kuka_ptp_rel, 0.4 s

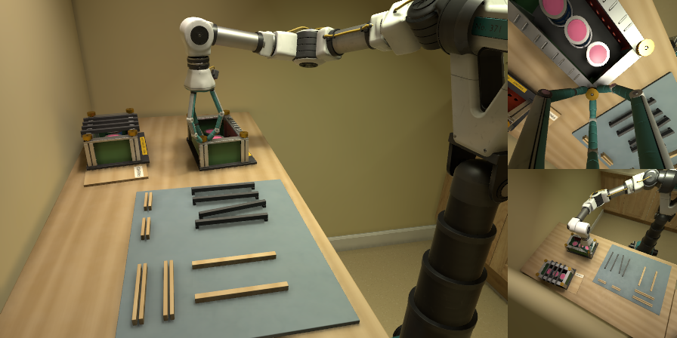R joints 47 64 -33 78 -111 101 75, 526 -492 105, 0 0 -100, -30 95 0, 20, tips 0 -17 199, 15 7 199, -13 9 199. Torso joints 420. Base. Camera 683 558 521, -26 -86 -44, -96 28 1

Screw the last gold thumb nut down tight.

PTP_REL {A1 -1.06, A2 -0.34, A3 1.78, A4 0.10, A5 -0.63, A6 0.45, A7 22.85}
GRIP(4.8)
SET_thumb({thumb_x 0.0, thumb_y 3.6, thumb_z -1.9})
SET_index({index_x -5.4, index_y -1.9, index_z -1.9})
SET_middle({middle_x 2.9, middle_y -4.3, middle_z -2.1})
